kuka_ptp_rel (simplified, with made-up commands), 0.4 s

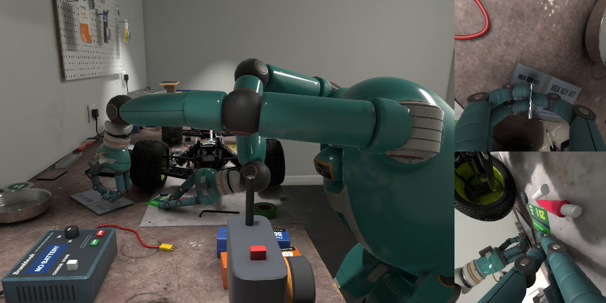R joints 141 6 -122 91 -122 91 162, 579 48 896, 89 -33 -30, -16 39 -90, 0, tips 0 23 143, 12 19 157, -12 25 158. L joints 122 26 -96 33 -72 68 8, 737 39 889, 28 -12 -95, 86 -40 30, 0, tips 0 10 129, 12 -7 130, -12 -7 130. Torso joints 389. Camera 472 866 1223, -5 -97 -26, -100 5 0

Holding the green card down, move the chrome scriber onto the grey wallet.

R: SET_index({index_x 0.0, index_y 2.7, index_z 0.4})
L: PTP_REL {A1 -1.44, A2 -1.19, A3 -0.41, A4 -1.19, A5 -0.79, A6 -2.06, A7 0.67}
L: GRIP(0.0)
